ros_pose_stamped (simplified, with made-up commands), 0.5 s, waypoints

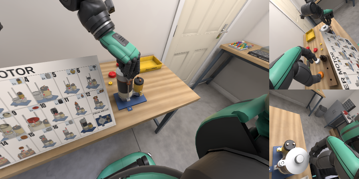R 380 -119 214, 0 1 -100, -63 -78 0, 0, tips 15 39 124, 24 55 125, 6 54 125, -10 43 56, -22 42 51. L 495 213 337, 1 0 -100, -18 98 0, 41, tips 15 -19 124, 24 -75 126, 6 -75 126, -10 -40 66, -21 -39 59. Base. Camera 137 -32 421, 60 -30 -75, -39 -92 5
right_pose: {position: {x: 0.3803, y: -0.1193, z: 0.2142}, orientation: {x: -0.943, y: 0.333, z: 0.004, w: 0.004}}
right_gripper: {position: 0.0000}
right_thumb: {thumb_x: 0.0153, thumb_y: 0.0395, thumb_z: 0.1245}
right_index: {index_x: 0.0239, index_y: 0.0552, index_z: 0.1252}
right_middle: {middle_x: 0.0065, middle_y: 0.0538, middle_z: 0.1247}
right_ring: {ring_x: -0.0100, ring_y: 0.0431, ring_z: 0.0558}
right_little: {little_x: -0.0218, little_y: 0.0415, little_z: 0.0511}
left_pose: {position: {x: 0.4947, y: 0.2132, z: 0.3373}, orientation: {x: -0.092, y: 0.996, z: 0.001, w: 0.005}}
left_gripper: {position: 0.0411}
left_thumb: {thumb_x: 0.0150, thumb_y: -0.0190, thumb_z: 0.1242}
left_index: {index_x: 0.0237, index_y: -0.0750, index_z: 0.1256}
left_middle: {middle_x: 0.0062, middle_y: -0.0750, middle_z: 0.1256}
left_ring: {ring_x: -0.0098, ring_y: -0.0404, ring_z: 0.0662}
left_little: {little_x: -0.0210, little_y: -0.0392, little_z: 0.0592}
base: {forward: 0.0000, left: 0.0000, turn_left: 0.000}

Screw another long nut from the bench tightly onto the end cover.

right_pose: {position: {x: 0.3792, y: -0.1206, z: 0.2189}, orientation: {x: -0.999, y: 0.046, z: 0.003, w: 0.000}}
right_gripper: {position: 0.0077}
right_thumb: {thumb_x: 0.0153, thumb_y: 0.0351, thumb_z: 0.1241}
right_index: {index_x: 0.0242, index_y: 0.0598, index_z: 0.1255}
right_middle: {middle_x: 0.0064, middle_y: 0.0570, middle_z: 0.1249}
right_ring: {ring_x: -0.0101, ring_y: 0.0433, ring_z: 0.0556}
right_little: {little_x: -0.0213, little_y: 0.0408, little_z: 0.0514}
left_pose: {position: {x: 0.4948, y: 0.2125, z: 0.3374}, orientation: {x: -0.092, y: 0.996, z: 0.001, w: 0.005}}
left_gripper: {position: 0.0410}
left_thumb: {thumb_x: 0.0150, thumb_y: -0.0187, thumb_z: 0.1242}
left_index: {index_x: 0.0236, index_y: -0.0753, index_z: 0.1256}
left_middle: {middle_x: 0.0062, middle_y: -0.0753, middle_z: 0.1255}
left_ring: {ring_x: -0.0099, ring_y: -0.0406, ring_z: 0.0663}
left_little: {little_x: -0.0215, little_y: -0.0395, little_z: 0.0589}
base: {forward: 0.0000, left: -0.0001, turn_left: 0.000}
